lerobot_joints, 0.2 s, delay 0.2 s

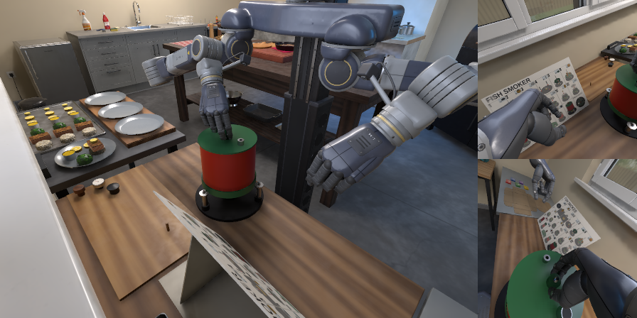R joints 28 77 -73 121 69 -76 43, 344 39 247, -12 11 -99, 65 76 1, 19, tips 14 26 124, 24 61 125, 6 59 124, -10 43 56, -22 42 51. L joints 106 91 -79 108 120 -66 -5, 369 350 280, -7 -37 -93, -98 20 -1, 7, tips 15 -31 125, 15 -63 126, 7 -43 74, -10 -40 66, -22 -39 60. Torso joints 595. Base. Camera 741 526 582, -56 -61 -56, -74 67 0
{"right_j1.pos": 27.6, "right_j2.pos": 76.8, "right_j3.pos": -73.5, "right_j4.pos": 120.8, "right_j5.pos": 68.7, "right_j6.pos": -76.4, "right_j7.pos": 42.9, "right_grip.pos": 20, "right_thumb_x.pos": 13.8, "right_thumb_y.pos": 26.3, "right_thumb_z.pos": 124.0, "right_index_x.pos": 23.9, "right_index_y.pos": 60.6, "right_index_z.pos": 124.9, "right_middle_x.pos": 5.9, "right_middle_y.pos": 59.4, "right_middle_z.pos": 124.2, "right_ring_x.pos": -10.2, "right_ring_y.pos": 43.3, "right_ring_z.pos": 55.8, "right_little_x.pos": -22.1, "right_little_y.pos": 42.1, "right_little_z.pos": 51.1, "left_j1.pos": 105.8, "left_j2.pos": 90.5, "left_j3.pos": -79.0, "left_j4.pos": 107.6, "left_j5.pos": 119.7, "left_j6.pos": -65.9, "left_j7.pos": -5.4, "left_grip.pos": 8, "left_thumb_x.pos": 15.2, "left_thumb_y.pos": -30.6, "left_thumb_z.pos": 124.6, "left_index_x.pos": 15.5, "left_index_y.pos": -62.9, "left_index_z.pos": 125.8, "left_middle_x.pos": 6.6, "left_middle_y.pos": -43.2, "left_middle_z.pos": 74.3, "left_ring_x.pos": -10.1, "left_ring_y.pos": -40.3, "left_ring_z.pos": 66.3, "left_little_x.pos": -21.6, "left_little_y.pos": -38.8, "left_little_z.pos": 59.5, "t1.pos": 594.6, "forward.pos": 0.0, "left.pos": 0.0, "turn_left.pos": 0.0}

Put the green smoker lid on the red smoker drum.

{"right_j1.pos": 27.5, "right_j2.pos": 76.9, "right_j3.pos": -73.4, "right_j4.pos": 120.8, "right_j5.pos": 68.8, "right_j6.pos": -76.5, "right_j7.pos": 42.9, "right_grip.pos": 22, "right_thumb_x.pos": 13.8, "right_thumb_y.pos": 25.2, "right_thumb_z.pos": 124.0, "right_index_x.pos": 23.7, "right_index_y.pos": 61.8, "right_index_z.pos": 125.0, "right_middle_x.pos": 5.9, "right_middle_y.pos": 60.4, "right_middle_z.pos": 124.2, "right_ring_x.pos": -10.3, "right_ring_y.pos": 43.6, "right_ring_z.pos": 55.5, "right_little_x.pos": -21.7, "right_little_y.pos": 42.2, "right_little_z.pos": 51.3, "left_j1.pos": 103.6, "left_j2.pos": 87.1, "left_j3.pos": -82.0, "left_j4.pos": 113.1, "left_j5.pos": 123.5, "left_j6.pos": -62.0, "left_j7.pos": 2.0, "left_grip.pos": 12, "left_thumb_x.pos": 15.2, "left_thumb_y.pos": -27.6, "left_thumb_z.pos": 124.6, "left_index_x.pos": 15.5, "left_index_y.pos": -65.9, "left_index_z.pos": 125.8, "left_middle_x.pos": 6.5, "left_middle_y.pos": -43.2, "left_middle_z.pos": 74.4, "left_ring_x.pos": -10.2, "left_ring_y.pos": -39.9, "left_ring_z.pos": 66.2, "left_little_x.pos": -21.1, "left_little_y.pos": -38.8, "left_little_z.pos": 59.4, "t1.pos": 593.8, "forward.pos": -0.2, "left.pos": 0.0, "turn_left.pos": 0.0}
